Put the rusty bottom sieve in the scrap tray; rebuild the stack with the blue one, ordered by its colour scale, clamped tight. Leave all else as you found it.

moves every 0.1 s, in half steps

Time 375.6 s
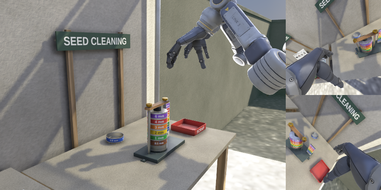C513 R575525591500600500406500533096t515488623i521606624m504606625r487607622l472604602e649525614 L540526471500600500594500467096t515512623i521394624m504394625r487393622l472396602e584524405

R502498499 L502498499
R502494499 L502494499
R503482498e499484498 L503482501e498484501
R504470500e500472500 L504472500e498472501
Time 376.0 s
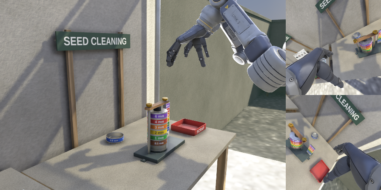C513 R574522591500600500406500533096t515488623i521606624m504606625r487607622l472604602e649524613 L540523471500600500594500467096t515512623i521394624m504394625r487393622l472396602e584522405

R504472500e500472500 L504472500e500472500
R503486501e500488500 L503486498e498486501
R502496499 L502496499
hold
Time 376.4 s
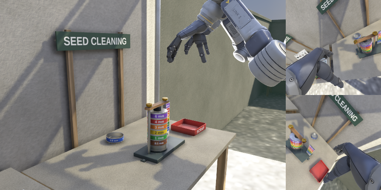C513 R575520591500600500406500533096t515488623i521606624m504606625r487607622l472604602e649520614 L540521471500600500594500467096t515512623i521394624m504394625r487393622l472396602e584518404

hold
hold
hold
Le490512514
Le482528524
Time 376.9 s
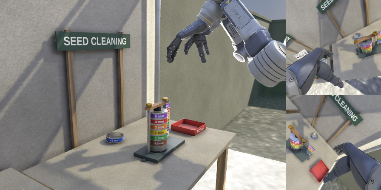C513 R575520591500600500406500533096t515488623i521606624m504606625r487607622l472604602e649520614 L540520471500600500594500467096t515512623i521394624m504394625r487393622l472396602e584520405

Le481528526
hold
hold
hold
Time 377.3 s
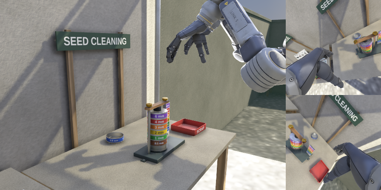C513 R574520591500600500406500533096t515488623i521606624m504606625r487607622l472604602e649520614 L540521471500600500594500467096t515512623i521394624m504394625r487393622l472396602e581523408

hold
hold
hold
B505504497
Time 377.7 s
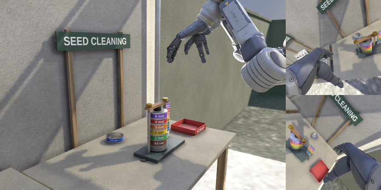C513 R575520591500600500406500533096t515488623i521606624m504606625r487607622l472604602e649520614 L540521471500600500594500467096t515512623i521394624m504394625r487393622l472396602e581523408

B514510491
B524517485
B532524480
B540529475
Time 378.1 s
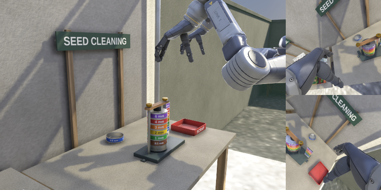C513 R569520593500600500407500537096t515488623i521606624m504606625r487607622l472604602e643520611 L529520474500600500593500463096t515512623i521394624m504394625r487393622l472396602e567523409

B546533471
B551536469
B553538468
B553537467
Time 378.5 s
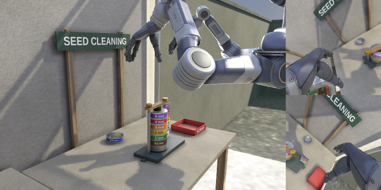C513 R550520596500600500411500546096t515488623i521606624m504606625r487607622l472604602e629520608 L498521482500600500589500454096t515512623i521394624m504394625r487393622l472396602e535523413

B551536468
B547534470
B542530474
B535525478
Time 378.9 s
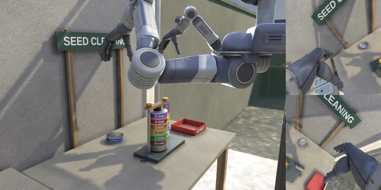C513 R536520600500600500416500554096t515488623i521606624m504606625r487607622l472604602e616520605 L474521491500600500584500446096t515512623i521394624m504394625r487393622l472396602e504523420

B527520483
B517513489
B508506495
hold
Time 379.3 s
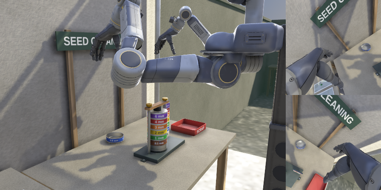C513 R531520602500600500417500556096t515488623i521606624m504606625r487607622l472604602e610520605 L467521495500600500583500444096t515512623i521394624m504394625r487393622l472396602e491523424

hold
hold
hold
R494502500
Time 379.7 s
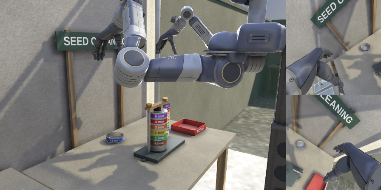C513 R533520602500600500417500556096t515488623i521606624m504606625r487607622l472604602e610520605 L468520495500600500583500444096t515512623i521394624m504394625r487393622l472396602e492523424

hold
hold
hold
hold
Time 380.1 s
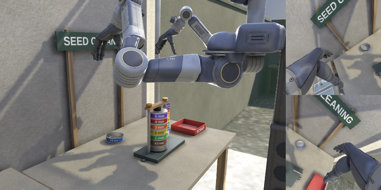C513 R532520602500600500417500556096t515488623i521606624m504606625r487607622l472604602e610520605 L468521495500600500583500444096t515512623i521394624m504394625r487393622l472396602e492523424

hold
E512509
E534524
E552537
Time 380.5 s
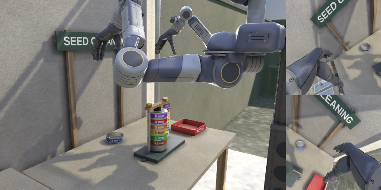C513 R532520602500600500417500556096t515488623i521606624m504606625r487607622l472604602e610520605 L468521495500600500583500444096t515512623i521394624m504394625r487393622l472396602e492523424

E553537
E536525
hold
hold
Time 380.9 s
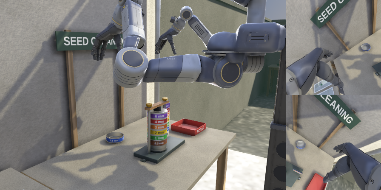C513 R532520602500600500417500556096t515488623i521606624m504606625r487607622l472604602e610520605 L468521495500600500583500444096t515512623i521394624m504394625r487393622l472396602e492523424

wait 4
Li500499500
Lt500505498i500494497m500497498r500499500
Lt499512494i500487493m500490494r500494497l500497498
Lt499518489i500481488m500486491r500490494l500493495
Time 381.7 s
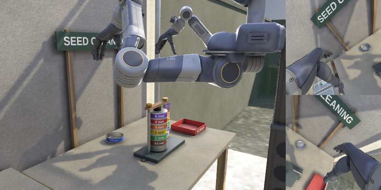C513 R532520602500600500417500556096t515488623i521606624m504606625r487607622l472604602e610520605 L468521495500600500583500444096t515517621i521391623m504390623r487391621l472395602e492523424

Lt502520486i500481487m500480486r500481487l498485488
Lt499512490i500486488r500486489l498484486
Lt500506494i500492492m500491492
Lt500502497r500493494
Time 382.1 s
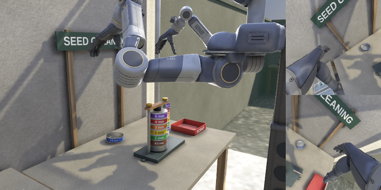C513 R532520602500600500417500556096t515488623i521606624m504606625r487607622l472604602e610520605 L468521495500600500583500444096t515535608i521371609m504371609r487374609l470379588e492523424

Lr500495496l499496495
Ri500501500 Lt500501499m500499500
Rt500495498i500506497m500503498r500501500
Rt500487494i500514492m500510494r500506497l500503498
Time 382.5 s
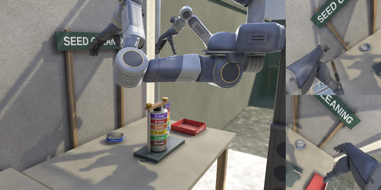C513 R532520602500600500417500556096t515488623i521606624m504606625r487607622l472604602e610520605 L468521495500600500583500444096t515536607i521370607m504370608r487369605l470376585e492523424

Rt499481488i500523485m500516490r500513492l499510493
Rt498481486i500521485m500518487r500520486l499514489
Ri500515487m500515488r500515489l498515487
Rt501494493i500505494r500509492l499509491
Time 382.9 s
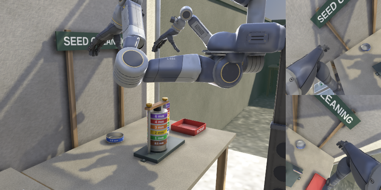C513 R532520602500600500417500556096t513466609i521629609m504626611r487626609l471618592e610520605 L468521495500600500583500444096t515536607i521370607m504369608r487369605l469376585e492523424

Rr500505495l499505494
Ri500499500l499505494
R501504494t500504505i500492507m500494506r500494506l501494506 L507504503500504500500t500495504i500507505m500506505r500506505l502506506
R500518478500502500500t500512510i500487510m500488510r500489510l502488510e508498502 L518516512500518500500t500488509i500513510m500513510r500512510l502511511e503506491
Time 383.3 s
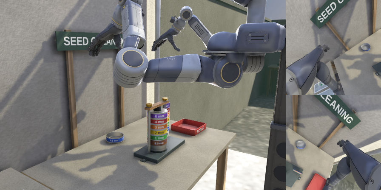C513 R532520602500600500417500556096t515464606i521630607m504630608r487630605l470622587e610520605 L468521495500600500583500444096t515536607i521370607m504370608r487369605l469376585e492524424

R500530464500504500500i500487510m500488510r500488510l502489510e516492502 L529526521500532500500i500512510m500513510r500512510l502511511e505508482
R501534458500504500500t500510507i500486509m500487509r500486509l501489508e517488500 L535530522500536500500t500491507i500511509m500512509r500512509l500512510e504508481
R500534457500504500500t500506504i500488508m500487508r500486507l500489508e513492501 L535530522500536500500t500494504i500512508m500512508r500513508l500512508e503512486
R498536458500504500500t500504502i500488506m500487506r500486505l500490507 L536530524500536500500i500514508m500512506r500513506l500513508e499522496
